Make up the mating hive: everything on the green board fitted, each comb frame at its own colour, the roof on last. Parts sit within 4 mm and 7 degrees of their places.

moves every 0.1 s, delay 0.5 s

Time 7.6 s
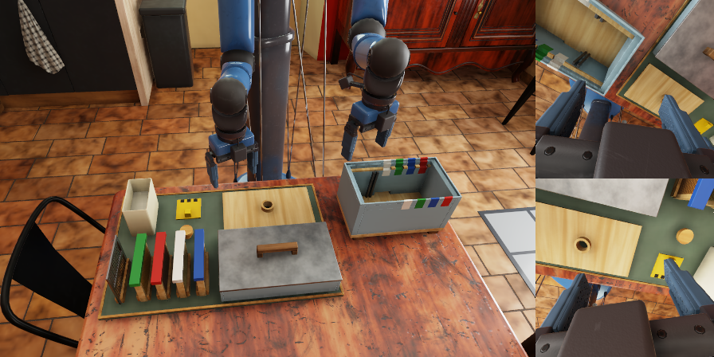C545 R483660415500600500413500450094e482623491 L561638418500600500413500450094e569603494

hold
B500498498
B499494493
B498487487
B497480481
B496474475
R496501499 B495469469
B494465464
B493461460
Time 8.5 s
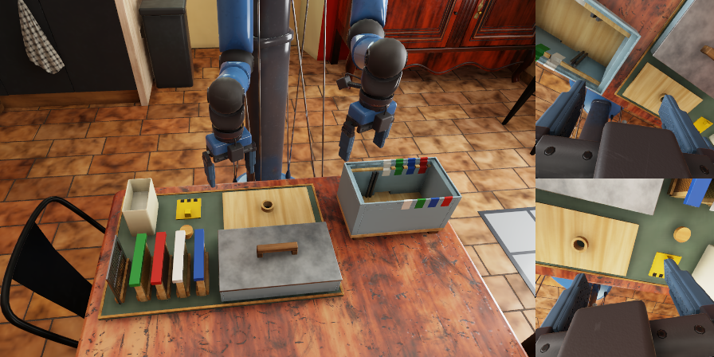C545 R479659415499600500412499452094e479623491 L557638416500600500412500452094e566603492

B492457456
B491455454
B491453452
B491451450
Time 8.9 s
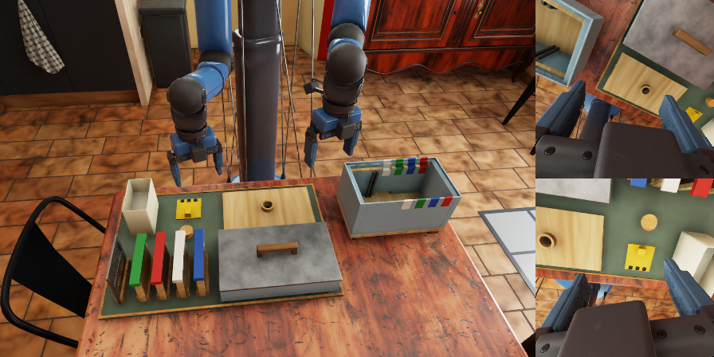C545 R453660414500600500408500460094e461623491 L531638408500600500408500460094e548603483

B490450449
B490452450
B491454452
B492455454
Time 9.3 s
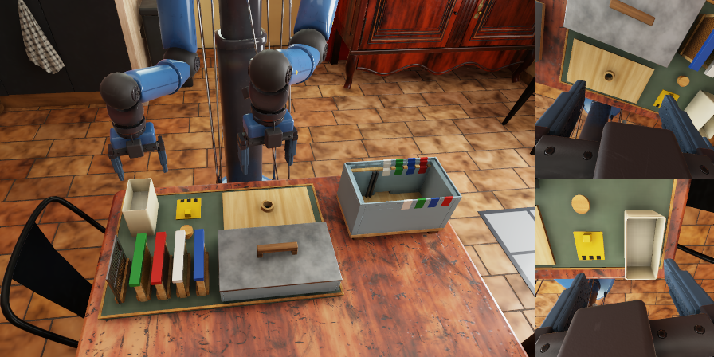C545 R417659418500600500404500474094e435623493 L493638402500600500404500474094e520603473

B493458457
B493462461
B494466465
B495470470
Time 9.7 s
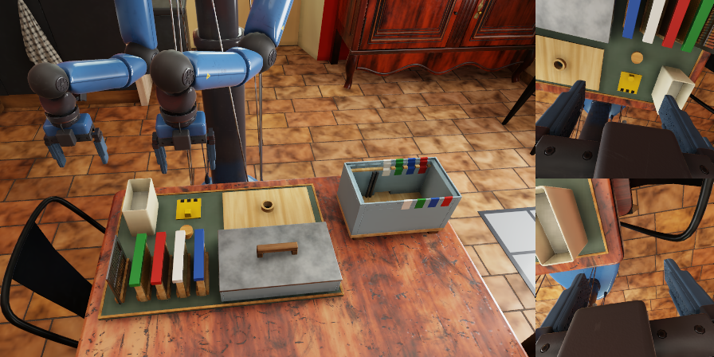C545 R377660429500600500401500489094e408623500 L450639401500600500401500489094e488603467

B496476476
B497482482
B499489488
B500495494
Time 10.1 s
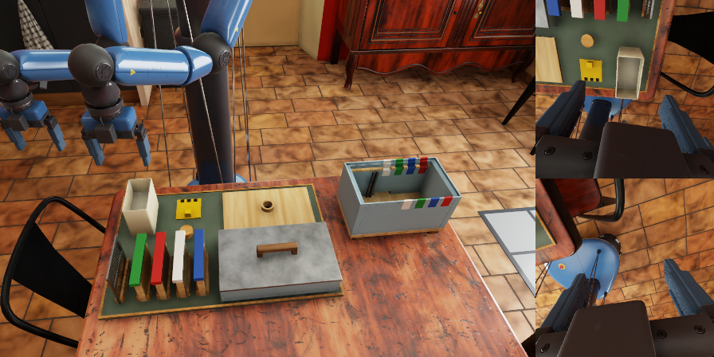C545 R347660442500600500400500502094e387623509 L416638405500600500400500502094e463603466

hold
hold
hold
hold
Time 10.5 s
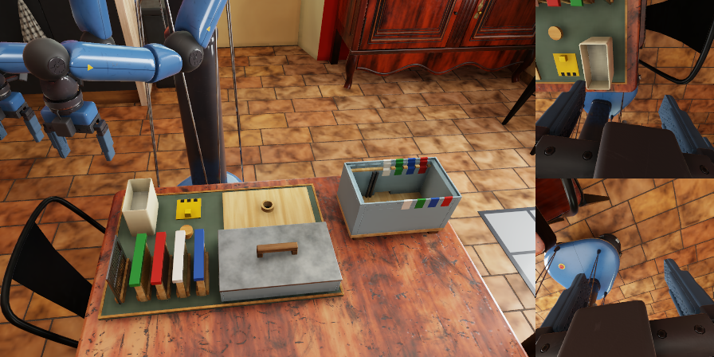C545 R333660450500600500400500508094e377623514 L400638409500600500400500508094e450603466

hold
hold
hold
hold
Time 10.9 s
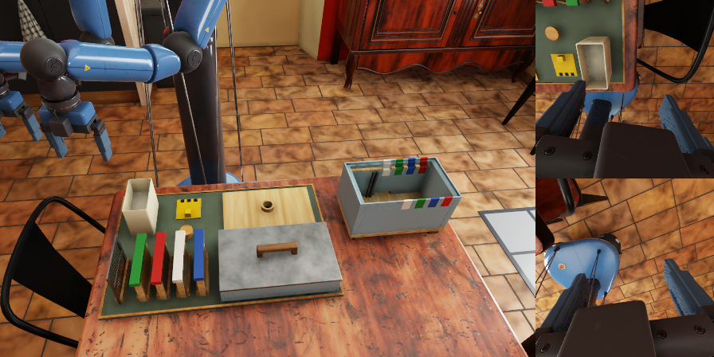C545 R334659450500600500400500508094e377623514 L400638408500600500400500508094e450603466

hold
L507506502498499500460
L513513505495497500460
L522522508491495500460
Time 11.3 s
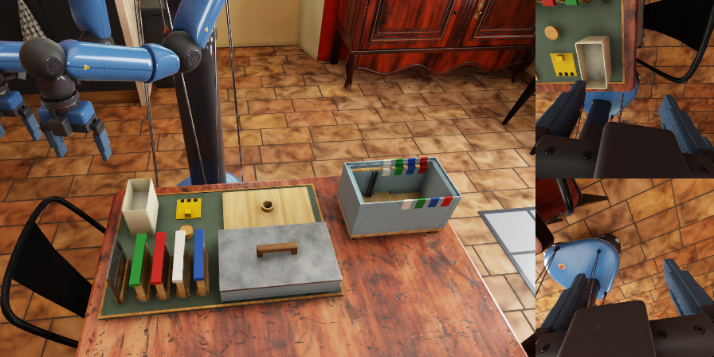C545 R333660450500600500400500508094e376623514 L399638409500600500400500508094e450603466

L529529511488494500500
L534534512487493500500
L535534512487492500460
L532531511488493500460
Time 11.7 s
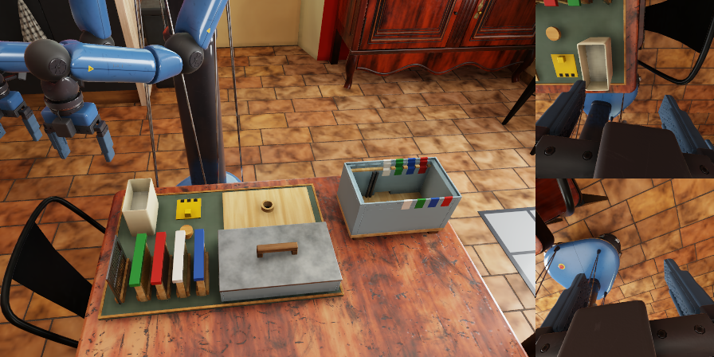C545 R334660450500600500400500508094e377623514 L403641409500600496400500506094e452606470

L527527509490494500472
L518526506493496500500
L510525503496498499500
L505522502498499499500
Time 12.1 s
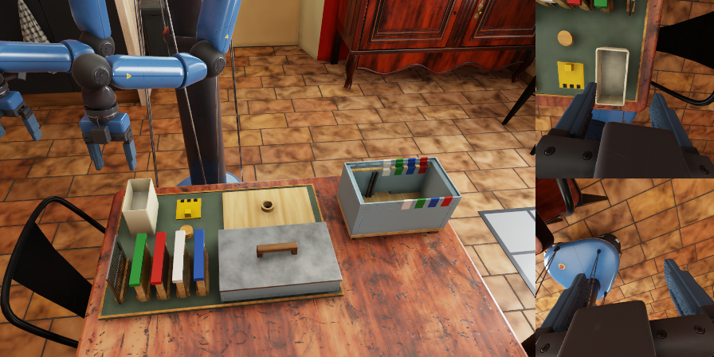C545 R334659450500600500400500508094e377623514 L417656415502597478400500495054e467618486

L502517501
L501509500
hold
hold
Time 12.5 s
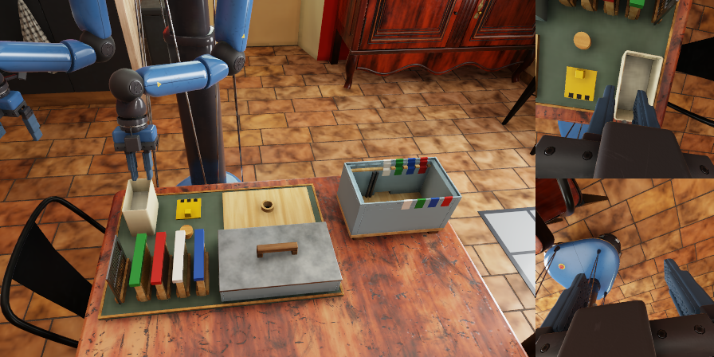C545 R334659450500600500400500508094e377623514 L426668418504594467401500488026e476621497

hold
hold
L499510496
L499520493499500500500
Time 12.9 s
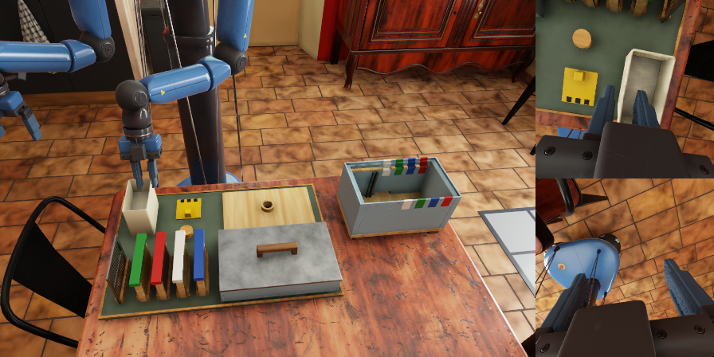C545 R334659450500600500400500508094e377623514 L426672418504594466401500488026e476622498

L500521495
L500517498
L500510499
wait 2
L500499501500500500474
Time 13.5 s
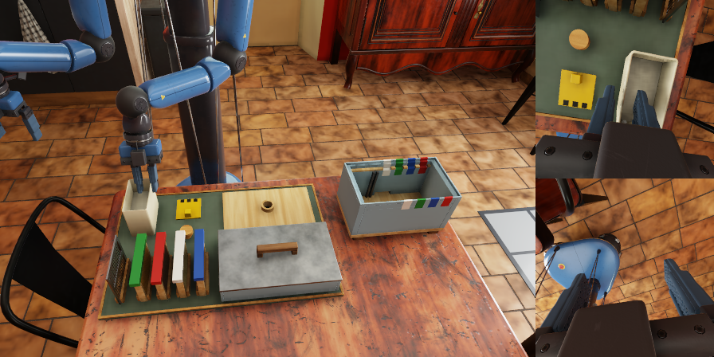C545 R334659450500600500400500508094e377623514 L426678416504594466401500488026e476621496

hold
hold
hold
hold
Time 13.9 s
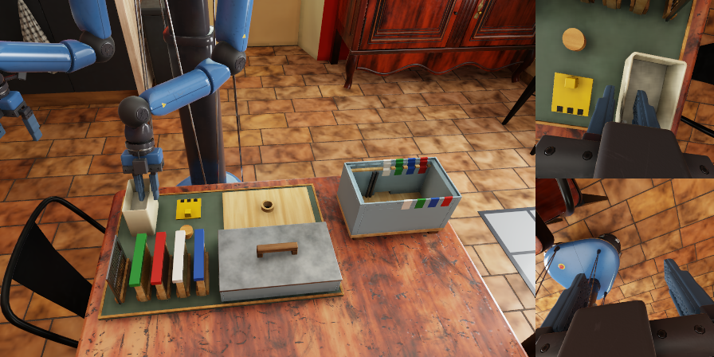C545 R334659450500600500400500508094e377623514 L426682416504594466401500488026e475621496

L500500500
L500498500
L501491500
L503482500
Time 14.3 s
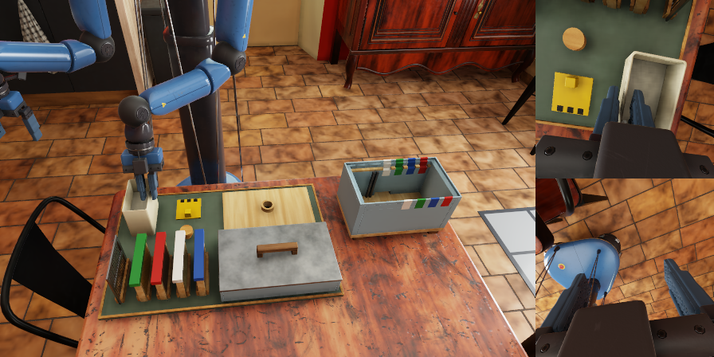C545 R334659450500600500400500508094e377623514 L426682416504594466401500488004e476621496

L513475500
L526472501
L538475502
L546480502
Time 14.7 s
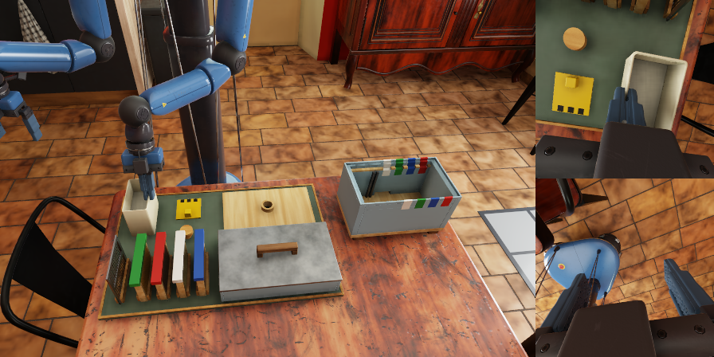C545 R334660450500600500400500508094e377623514 L426681416505594466401501488003e476621496

L550483502
L550484502
L550484502
L550484502
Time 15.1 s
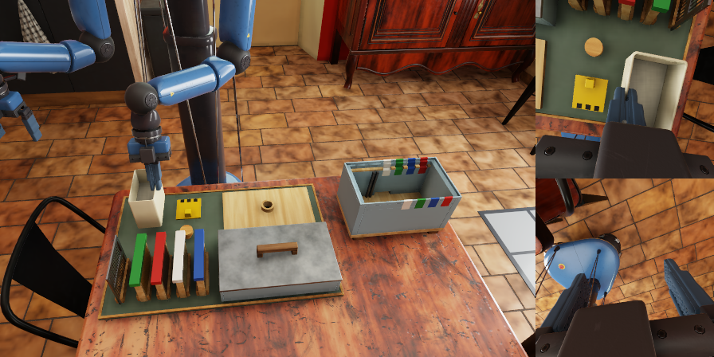C545 R334660450500600500400500508094e377623514 L437670416504594466401500488003e481622501

L550484502
L550485502
L551485502
L551486502
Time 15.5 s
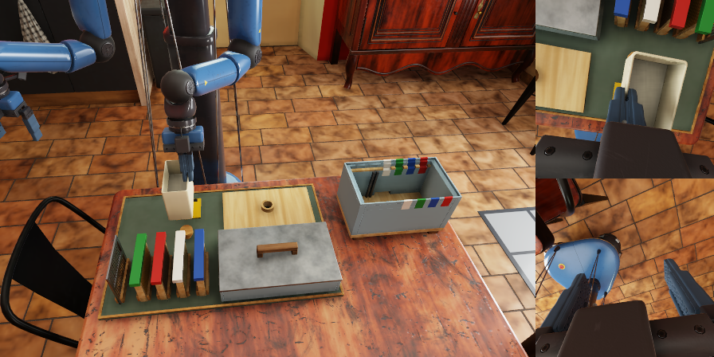C545 R334659450500600500400500508094e377623514 L459663417504594466401500488003e487623510

L551486502
L551487502500499500500
L551487501
L551487501
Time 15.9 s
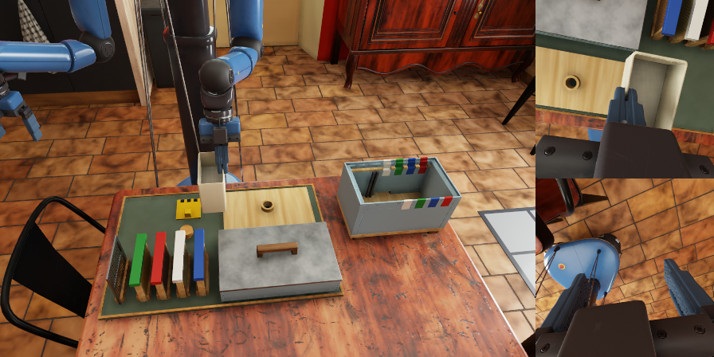C545 R334659450500600500400500508094e377623514 L482657419504594466401500488003e487623515

L551488501
L552488501
L551489502
L551490502
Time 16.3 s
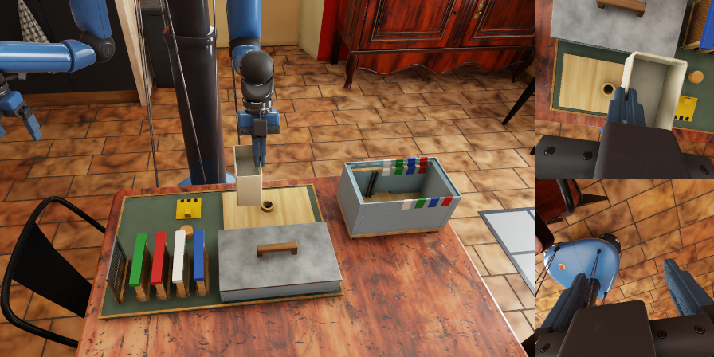C545 R334659450500600500400500508094e377623514 L505651420504594466401500488003e486623513

L551490502
L552490502
L552490502
L551491502
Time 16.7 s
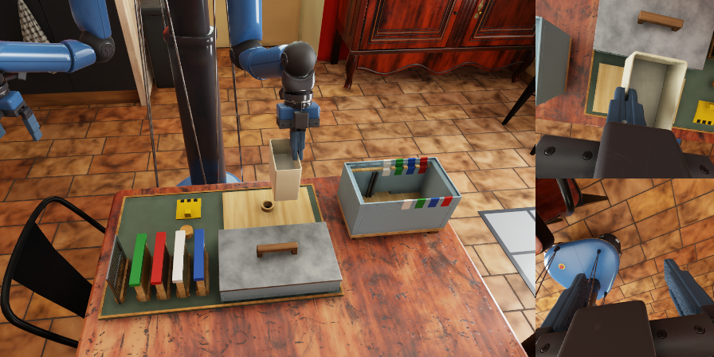C545 R334659450500600500400500508094e377623514 L528647421504594466401500488003e489623505

L551492502
L549492502
L543494502
L535497502
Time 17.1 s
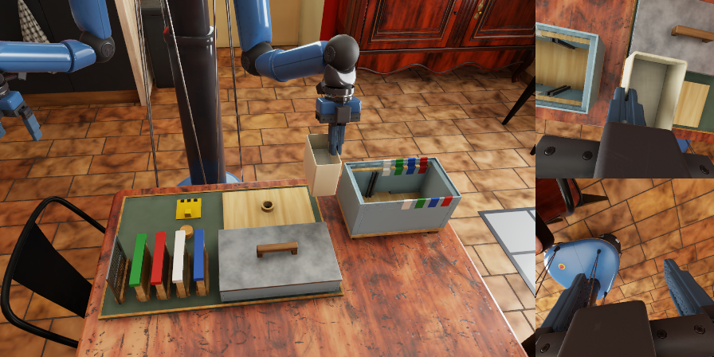C545 R334659450500600500400500508094e377623514 L551643422504594466401500488003e499621496

L523501502
L513504501
L504502500
L500499500
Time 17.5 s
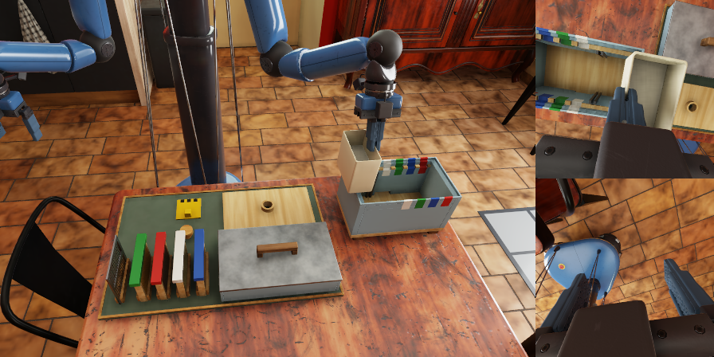C545 R334659450500600500400500508094e377623514 L573641423504594466401500488003e512617489

hold
hold
L499498501
L499498501500500501500
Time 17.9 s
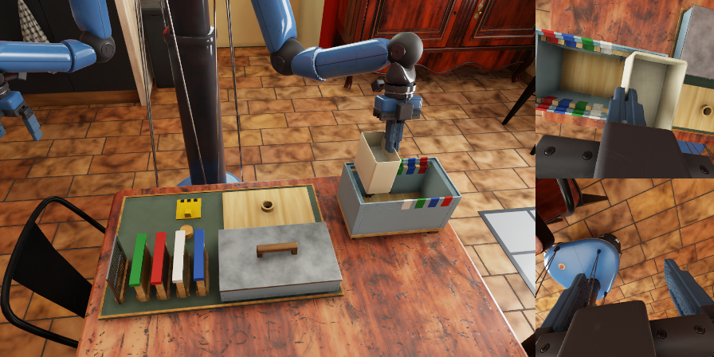C545 R334659450500600500400500508094e377623514 L580643423505594466401500487003e517615487

L499502500
L498508499
L497512499
L498510500
L499508501
L499507501
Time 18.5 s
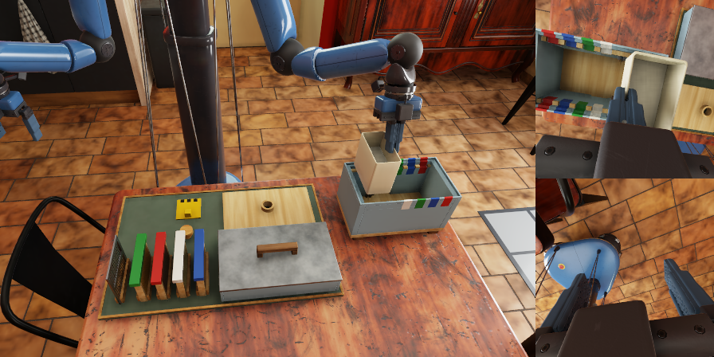C545 R334659450500600500400500508094e377623514 L580643423504594466401500487003e517615487

L499506501
L499505500
L499503500
L499501501
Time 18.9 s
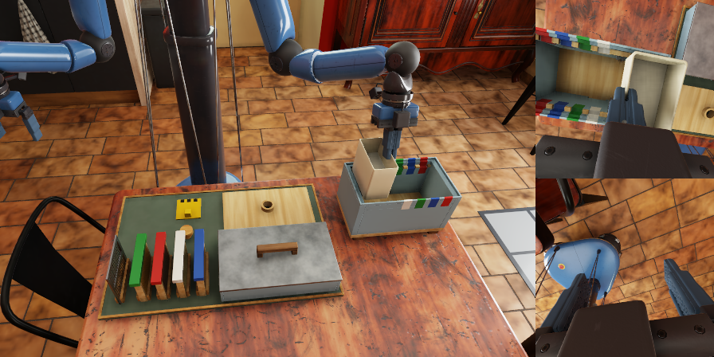C545 R334659450500600500400500508094e377623514 L579649423504594466401500487003e515616488

hold
hold
hold
hold
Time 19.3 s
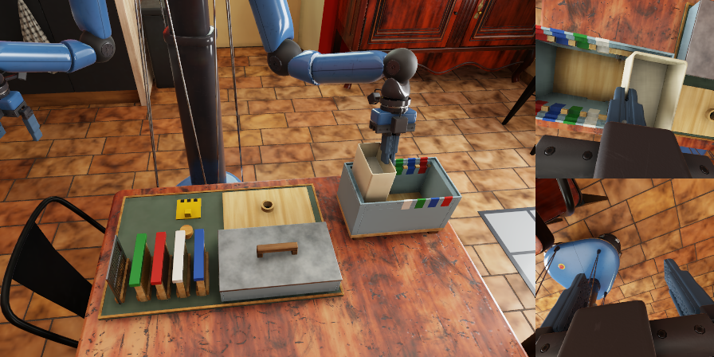C545 R334659450500600500400500508094e377623514 L579652423504594466401500487003e514616489

hold
L499496501
hold
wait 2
L499505500
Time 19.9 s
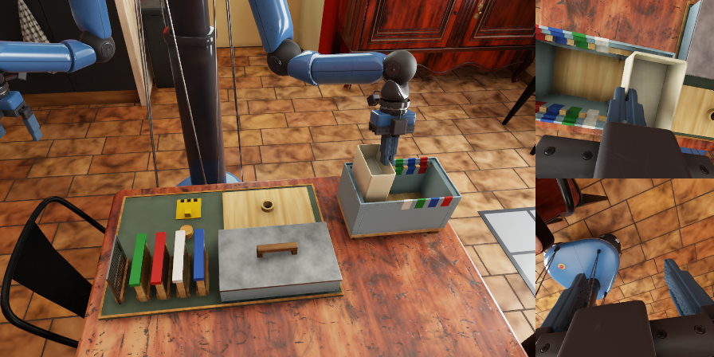C545 R334659450500600500400500508094e377623514 L579653423504594466401500487003e514616489

L499512500
L499519501
L500525501
L500527501
L500527501
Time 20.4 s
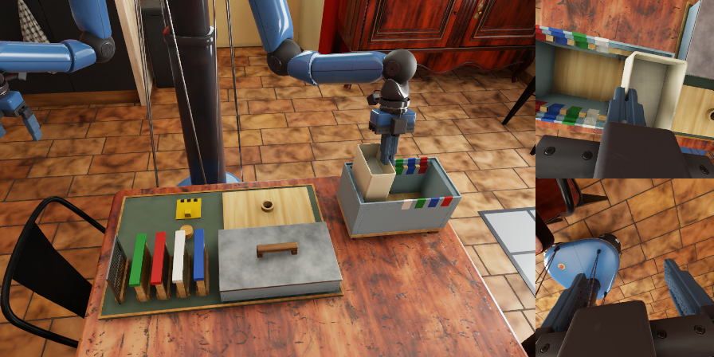C545 R334659450500600500400500508094e377623514 L579652423504594466401500487003e514616489

L500525501
L499523501
L499516501
L499510501
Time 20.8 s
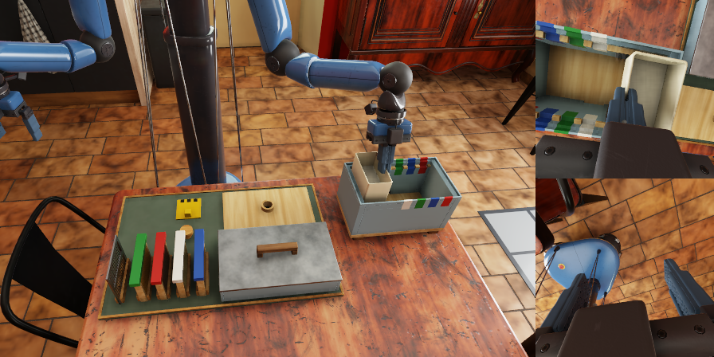C545 R334659450500600500400500508094e377623514 L579663423504594466401500487003e513617490

L500504500
hold
hold
L499499501500500500512
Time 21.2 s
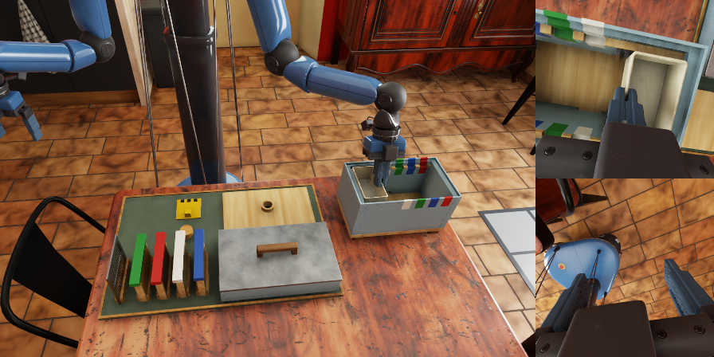C545 R334659450500600500400500508094e377623514 L579675423504594466401500487003e512617490

hold
hold
hold
hold
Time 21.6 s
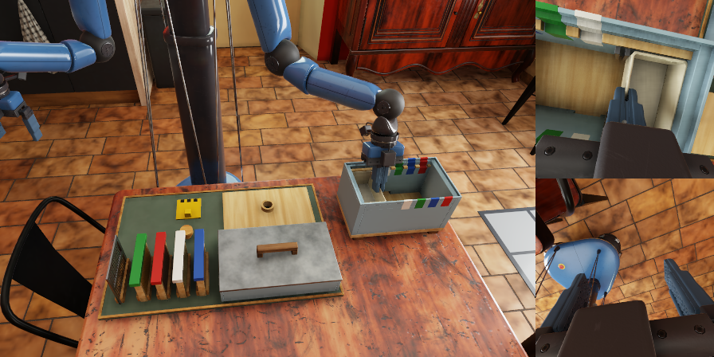C545 R334659450500600500400500508094e377623514 L579677423504594466401500487003e513617490

hold
L500499500
L500491500
L500482500
L499475500
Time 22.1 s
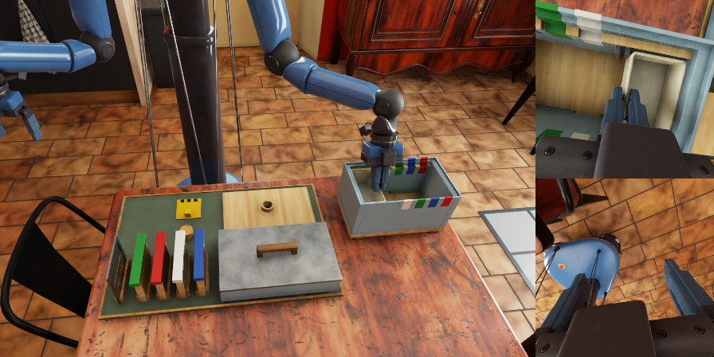C545 R334659450500600500400500508094e377623514 L579677423504594466401500487015e513617490

L497471499500500500509
L488474496
L477481493499500500500
L464490488
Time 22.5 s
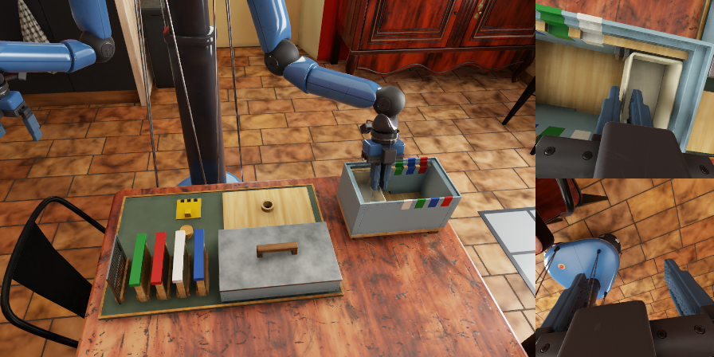C545 R334659450500600500400500508094e377623514 L579673423504594466401500487015e512617490

L455497484499500500500
L451501483498500500500
L450502483
L450502483498501500500
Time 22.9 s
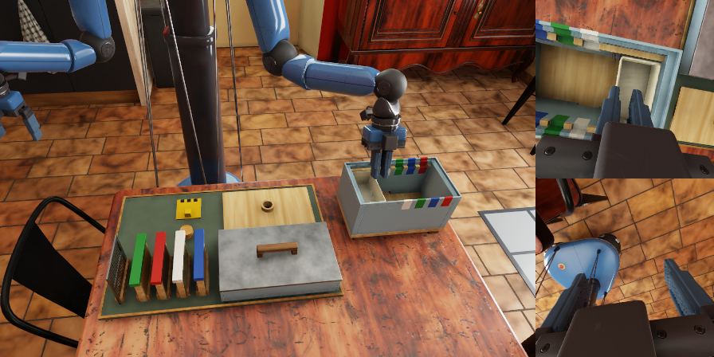C545 R334659450500600500400500508094e377623514 L574662421504594466401500487023e509618491

L450502483
L450502484498500501500
L451501483
L451501483498500500500
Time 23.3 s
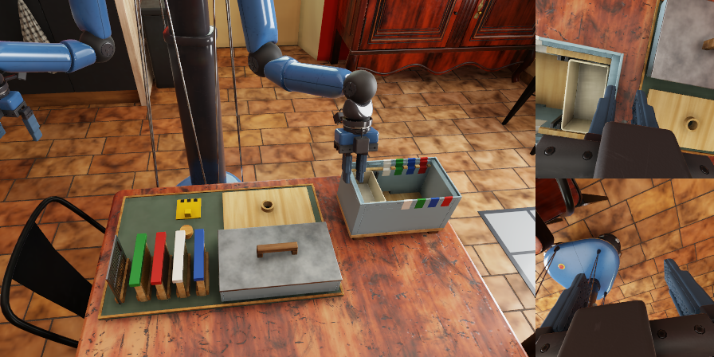C545 R334660450500600500400500508094e377623514 L553662413505593464401500487024e499621495

L450502483498500500500
L450502483498500500500
L451501483498501500500
L451501484
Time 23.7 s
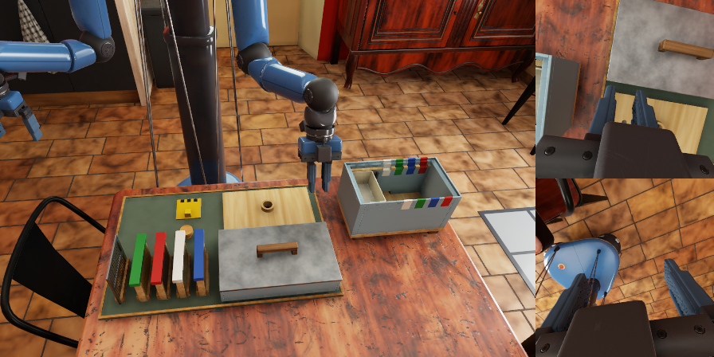C545 R334659450500600500400500508094e377623514 L530662405505592462401500487024e492622498

L450501483498500501500
L450502483
L450502484498500500500
L450501483
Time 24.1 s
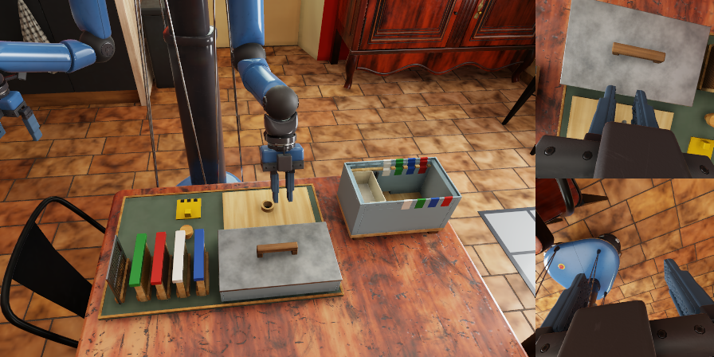C545 R334659450500600500400500508094e377623514 L508663398506591459401500487024e489622499

L451501483498501500500
L451501483
L450501483499500501500
L450501483498500500500
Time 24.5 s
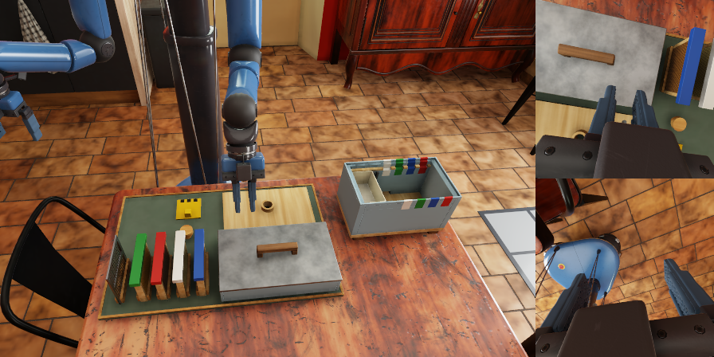C545 R334659450500600500400500508094e377623514 L485664390506590457401500487024e486622494

L450502484
L451501484498500500500
L451501483
L450501483499501501500
